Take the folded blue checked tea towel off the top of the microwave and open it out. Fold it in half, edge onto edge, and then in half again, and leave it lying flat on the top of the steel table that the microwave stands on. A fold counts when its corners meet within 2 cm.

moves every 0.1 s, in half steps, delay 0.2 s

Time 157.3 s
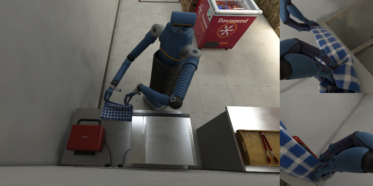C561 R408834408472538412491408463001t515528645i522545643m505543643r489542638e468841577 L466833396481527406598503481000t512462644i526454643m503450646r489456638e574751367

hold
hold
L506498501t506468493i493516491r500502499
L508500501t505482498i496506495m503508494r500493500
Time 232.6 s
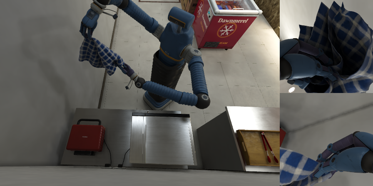C561 R421636423458591501461483409000t515528644i525543643m505544644r490542638e461649552 L455689416435424505532467411000t515463644i523450641m502456641r490465558e614722357

R499496490499500496500 L514488498492480494500
R500498492 L514488498492480497500
R499498493499500499500 L513492499492482497500e506550495
R499496493499500499500 L511492500494484497500e507510499
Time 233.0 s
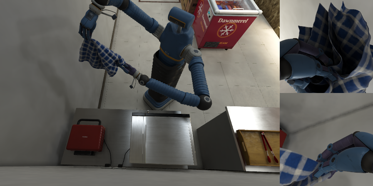C561 R421635420459591501461484409000t515528644i525543643m509543644r490542638e462649549 L457688415432427500542461418000t515463644i523450641m502456641r490465558e619726356

R500494494497500497500 L513488505494484497500e514456503
R500498497 L511490506492484497500
R500494500499500499500 L511488503493486498500
L507494502497492497500
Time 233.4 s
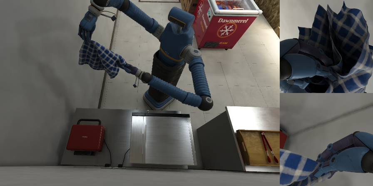C561 R421636417461592500461483409000t516528644i525543643m509543644r490542638e463650546 L460687413430429494552455427000t515463644i523450641m502456641r490465558e622727355

hold
L499498501
hold
hold
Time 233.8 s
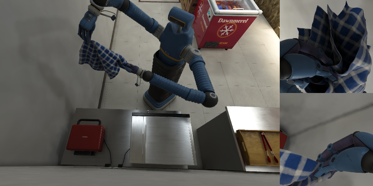C561 R421635417462592500461483410000t516528644i525543643m509543644r490542638e463650545 L461686413430429493555453431000t515463644i523450641m502456641r490465558e625716357

hold
R498496510 L500494511
hold
hold
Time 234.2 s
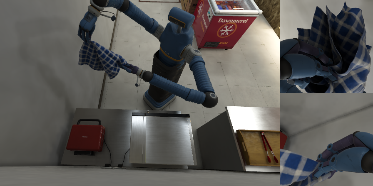C561 R421636416461592500461483409000t516528644i525543643m509543644r490542638e463650545 L461686413430429493555453431000t515463644i523450641m502456641r490465558e625716357

R500498506 L500496506
hold
hold
hold
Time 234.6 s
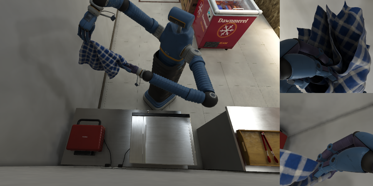C561 R420636417461592500461483410000t516528644i525543643m509543644r490542638e463650545 L461686413430429493554453431000t515463644i523450641m502456641r490465558e625715357

hold
hold
hold
hold
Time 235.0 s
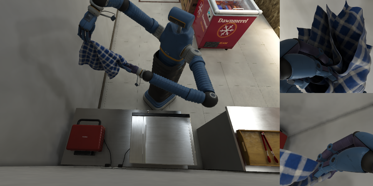C561 R421636417461592500461483410000t516528644i525543643m509543644r490542638e462650545 L461686413430429493555453431000t515463644i523450641m502456641r490465558e625715357

hold
hold
hold
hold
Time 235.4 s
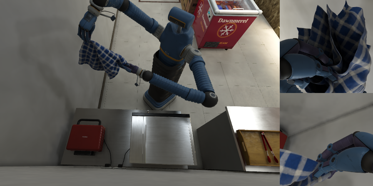C561 R420636417461592500461483410000t516528644i525543643m509543644r490542638e462650545 L461686413430429493554453431000t515463644i523450641m502456641r490465558e624715357

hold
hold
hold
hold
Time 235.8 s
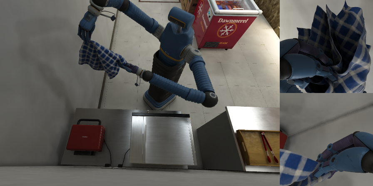C561 R420636417461592500461483410000t516528644i525543643m509543644r490542638e462650545 L461686413430429493555453431000t515463644i523450641m502456641r490465558e625715357

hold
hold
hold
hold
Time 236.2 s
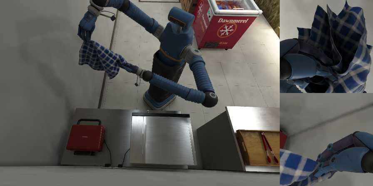C561 R420636417461592500461483410000t516528644i525543643m509543644r490542638e462650545 L461686413430429493555453431000t515463644i523450641m502456641r490465558e625715357

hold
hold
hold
R497500506499500499500 L504496504497500497500
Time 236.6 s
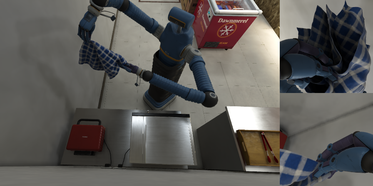C561 R420636417461592500461483410000t516528644i525543643m509543644r490542638e462650545 L461686413430429493555453431000t515463644i523450641m502456641r490465558e625715357

R495504507 L507494505495500494500
R493510507499500496500 L511494503492502491500
R491516505499500496500 L517494504491502490500
R490524504497498494500 L520496501488502487500
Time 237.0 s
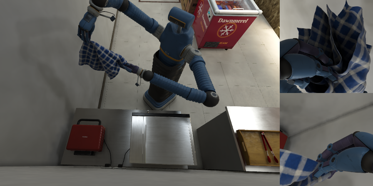C561 R420637417462593499461483410000t516528644i525543643m509543644r490542638e462650546 L462686413428431495553450432000t515463644i523450641m502456641r490465558e626714357

R491528502497498494500 L524496500487502482500
R492532500497498494500 L527496497487502480500
R494536497497496494500e482520501 L529496496487502480500
R497542494496496493500 L532498490485500481500
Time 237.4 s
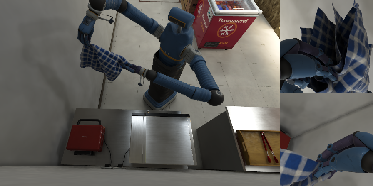C561 R418643416466594498461484409000t516528644i525543643m509543644r490542638e458653547 L466686412421439501546439436000t515463644i523450641m502456641r490465558e633710358

R500544492496496493500 L533500489485498481500
R506546486497494494500 L535502487487498480500
R508546485499494493500 L537502485488496478500
R511550482498494491500 L539502480488494478500
